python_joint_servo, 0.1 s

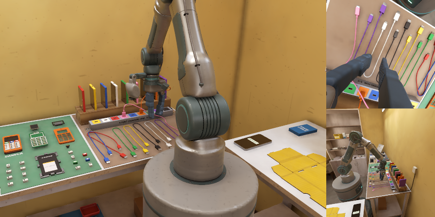R joints -13 27 117 2 46 -17, 452 107 75, -17 -1 -99, -48 88 7, 24. Torso joints 171. Base. Camera -764 212 622, 91 -11 -39, -11 -99 3
arm.servo_j([-0.233, 0.469, 2.037, 0.037, 0.799, -0.298])
arm.gripper.move(0.024)
torso.move(0.171)
base.move(0.000, 0.000, 0.000)

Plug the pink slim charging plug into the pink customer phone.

arm.servo_j([-0.209, 0.506, 1.991, -0.040, 0.940, -0.287])
